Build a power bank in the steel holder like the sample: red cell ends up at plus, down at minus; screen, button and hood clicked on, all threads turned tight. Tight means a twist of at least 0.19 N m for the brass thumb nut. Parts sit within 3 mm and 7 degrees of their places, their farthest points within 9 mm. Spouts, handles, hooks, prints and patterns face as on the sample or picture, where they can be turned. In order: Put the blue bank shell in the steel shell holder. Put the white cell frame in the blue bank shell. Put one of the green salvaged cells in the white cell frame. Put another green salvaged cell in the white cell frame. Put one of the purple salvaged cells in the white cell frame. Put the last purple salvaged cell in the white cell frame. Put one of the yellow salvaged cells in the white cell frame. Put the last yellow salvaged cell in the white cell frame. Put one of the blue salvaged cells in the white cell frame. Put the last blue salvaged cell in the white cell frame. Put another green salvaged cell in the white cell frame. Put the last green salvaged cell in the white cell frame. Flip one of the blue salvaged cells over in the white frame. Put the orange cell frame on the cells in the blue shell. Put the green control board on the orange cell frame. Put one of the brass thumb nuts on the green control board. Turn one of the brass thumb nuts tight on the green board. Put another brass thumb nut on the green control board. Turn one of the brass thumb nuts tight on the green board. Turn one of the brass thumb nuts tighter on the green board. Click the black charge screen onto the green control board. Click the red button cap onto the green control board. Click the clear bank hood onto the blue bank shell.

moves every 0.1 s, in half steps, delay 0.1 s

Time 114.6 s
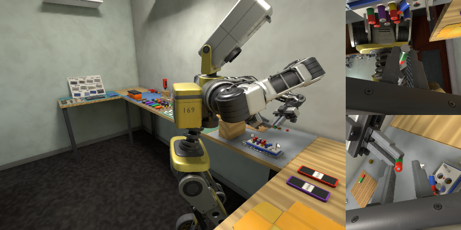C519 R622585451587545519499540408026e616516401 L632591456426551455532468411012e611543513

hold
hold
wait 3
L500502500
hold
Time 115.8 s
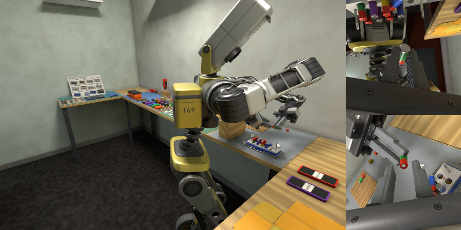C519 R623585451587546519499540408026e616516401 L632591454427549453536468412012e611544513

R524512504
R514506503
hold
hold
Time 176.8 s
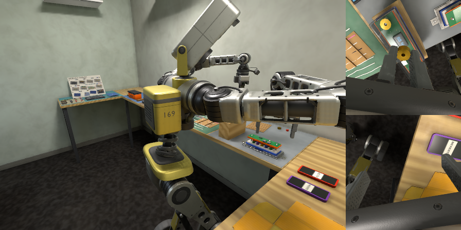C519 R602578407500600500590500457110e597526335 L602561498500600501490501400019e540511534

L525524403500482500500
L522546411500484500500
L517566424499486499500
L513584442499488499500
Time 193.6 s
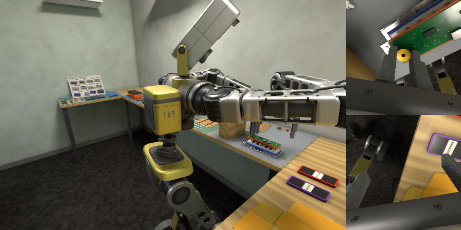C519 R602578407500600500590500457110e597526335 L609606466499600500475500403020e560531515

L500500500500602500500
L500500500500602500500
L500500500500600500500
L500500500500600500500
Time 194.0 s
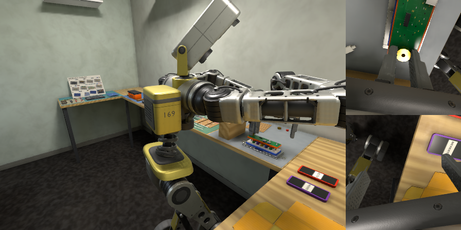C519 R602578407500600500590500457110e597526335 L609606466500600501415500448019e560532515

L500500500500600500500
L500500500500600500500e500498500
L500500500499600501500
L500500500500602500500
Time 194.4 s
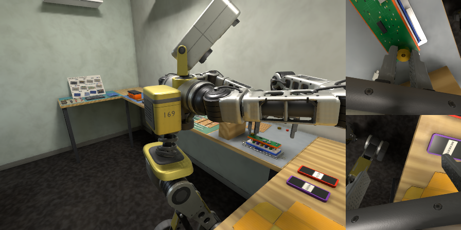C519 R602578407500600500590500457110e597526335 L609606466500600501402500520019e560533515

L500500500500602500500
L500500500500600500500
L501500499500600500500
L501500499500600500500
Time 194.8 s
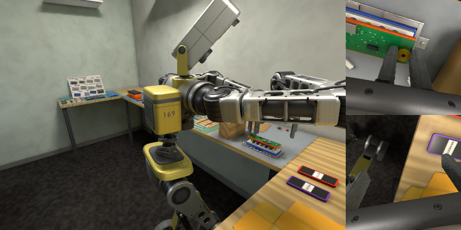C519 R602578407500600500590500457110e597526335 L609606466500600500444500583019e559534516

L500500500500600500500
L500500500500600500500
L500500500500602500500
L500500500500594500500
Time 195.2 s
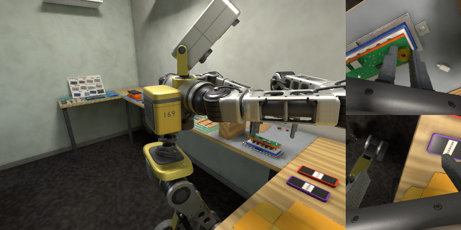C519 R602578407500600500590500457110e597526335 L609606466500600500516500599019e559535516

L500500500500558500500
L500500500500520500500
hold
hold
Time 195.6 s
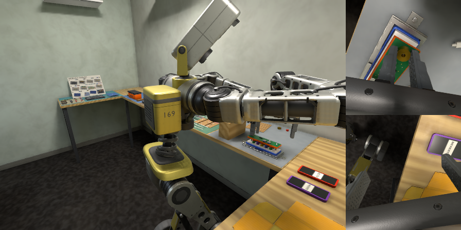C519 R602578407500600500590500457110e597526335 L609606466500600500558500582019e559536516

L500500500500500500510
L500500500500500500508
hold
hold
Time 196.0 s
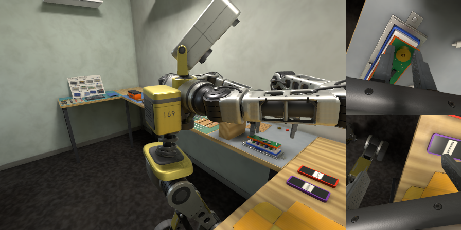C519 R602578407500600500590500457110e597526335 L609606466500600500558500582027e559536516

R496500501500498500500 L500490500
R490500507500492500500 L501472501500498500500
R479500513500484500500 L506454506500490500509
R467500518500478500500 L515442513500476500500e499462499
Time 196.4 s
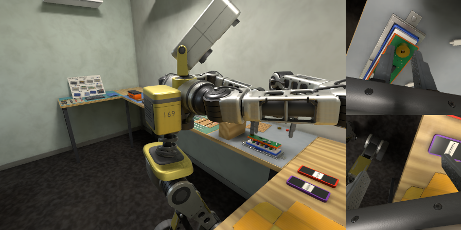C519 R600578408500600500592500461110e597526336 L609602466500600500556500583027e559535516

R459500524500472500500 L521444518500466500500e499468499
R457500525500470500500 L524452521500462500500e499478499
R465500521501474501500 L523460523499462501500e500482497
R476500515501482501500 L524460521500464500500
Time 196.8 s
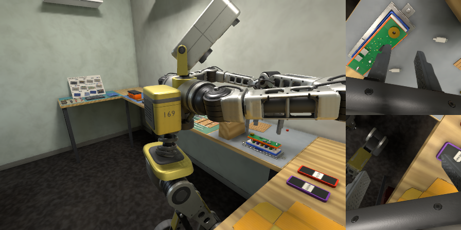C519 R592578413500600500598499481110e601525341 L614591470500600500534500594036e559528516

R486500508500490500500 L523460520500462500500
L521460521500462500500
L523460523500462500500
L524460521500464500500
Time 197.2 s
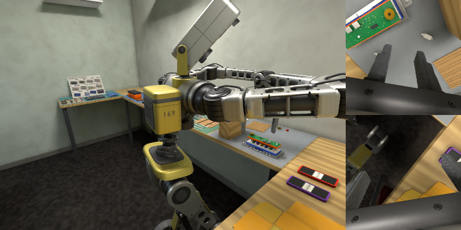C519 R589578415500600500599500488110e602524344 L619582475500600500505500600036e559524515

L521466518500468500500
L513476513500478500500
L507488507500464500500
L506494503500430500500
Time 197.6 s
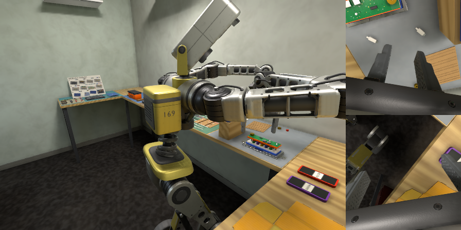C519 R589578414500600500599500488110e602524344 L623575478500600499482501598036e559521513

L501500501501406501500
L500500500500398500500
L500500500500396500500
L500500500500396500500e497486497
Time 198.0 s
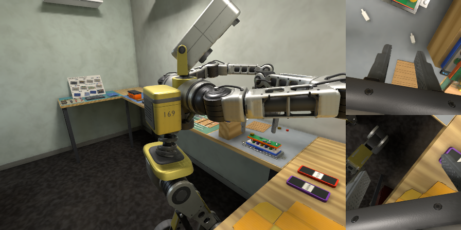C519 R589578414500600500599500487110e602524344 L623575479500600500423500564036e559520512

L500500500500396500500
L500500500500396500500
L500500500500396500500
L500500500500396500500
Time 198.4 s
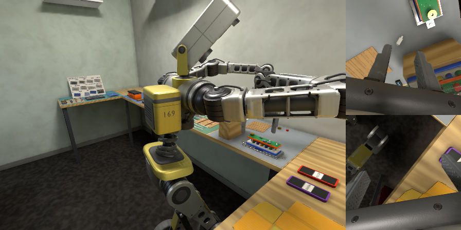C519 R589578414500600500599500487110e602524344 L623575479500600500401500490036e559518512

L500500500500398500500
L499500499500398500500
L500500500500396500500e497484494
L500500500500396500500
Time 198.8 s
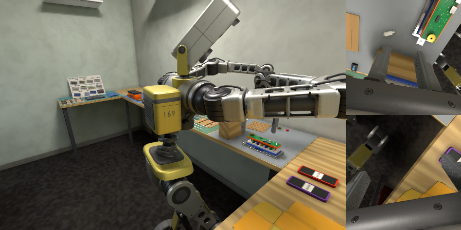C519 R589578414500600500599500487110e602524344 L623575479500600500437500423036e559516511

L500500500500396500500
L500500500500398500500
L500500500500398500500
L500500500500396500500
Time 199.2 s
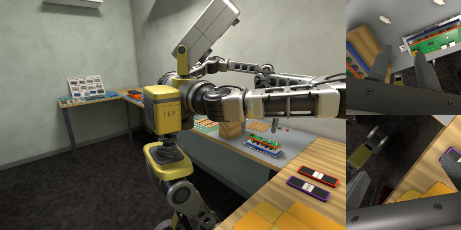C519 R589578414500600500599500487110e602524344 L623575479500600500510500400036e558513510

L500500500500396500500
L500500500500396500500e497482489
L500500500500396500500
L500498500500396500500
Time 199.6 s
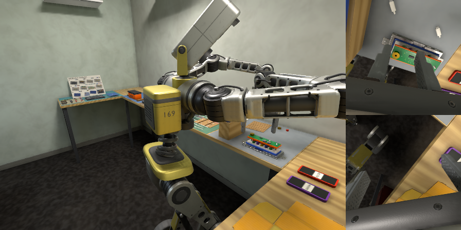C519 R589578414500600500599500487110e602524344 L623575479500600500578500437036e558510508

L500500500500398500500
L500500500500398500500
L500500500500396500500
L500500500500396500500
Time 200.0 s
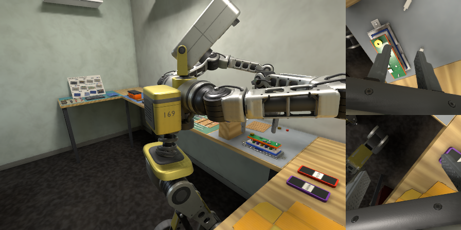C519 R589578414500600500599500487110e602524344 L623575479500600500600500510036e558507506

L500500500500396500500
L500500500499396501500
L500500500500420500500
L500500500500462500500
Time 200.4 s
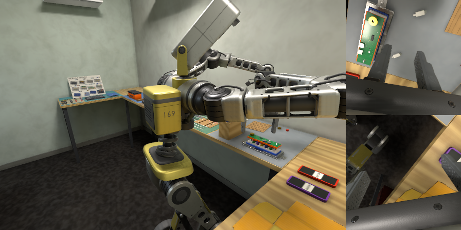C519 R589578414500600500599500487110e602524344 L623575479500600500565500576036e557505504

hold
hold
B501500499
B507500490
